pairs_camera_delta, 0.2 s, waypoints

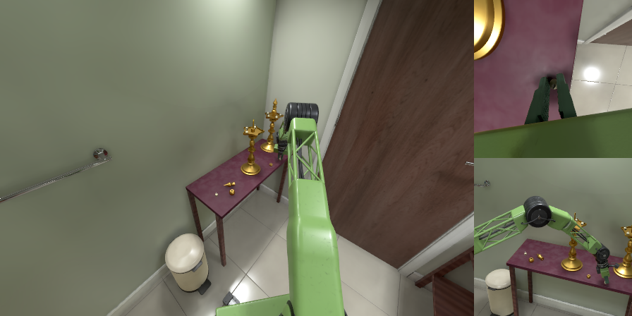R 354 5 1362, 11 62 78, 92 22 -31, 15. Base. Head -9 35. Camera 1504, 0 -81 -58

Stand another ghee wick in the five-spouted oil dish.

position x=-3 y=-19 z=-16 rotation rx=+0.0 ry=-0.2 rz=-0.1 grip=-1 | head pan=+0.1 tilt=+0.0
